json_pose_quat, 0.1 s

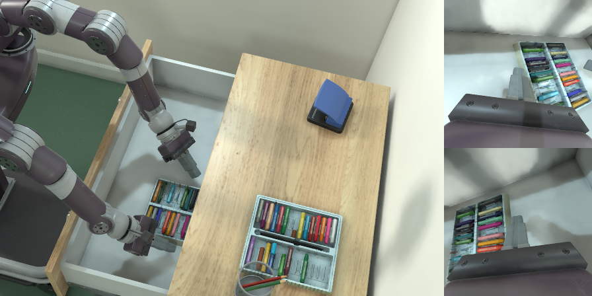R 634 -202 34, 75 14 -65, 0 -98 -21, 0. L 637 38 34, 69 -41 -60, -38 -91 19, 0. Camera 825 -794 1490, -8 54 -84, 97 24 7
{"right": {"position": [0.634, -0.202, 0.034], "rotation": [0.095, -0.908, 0.042, -0.407], "gripper": 0.000}, "left": {"position": [0.637, 0.038, 0.034], "rotation": [0.170, 0.884, -0.134, 0.414], "gripper": 0.000}}

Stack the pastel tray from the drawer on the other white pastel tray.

{"right": {"position": [0.634, -0.193, 0.020], "rotation": [0.095, -0.907, 0.042, -0.407]}, "left": {"position": [0.637, 0.031, 0.022], "rotation": [0.170, 0.883, -0.134, 0.416]}}
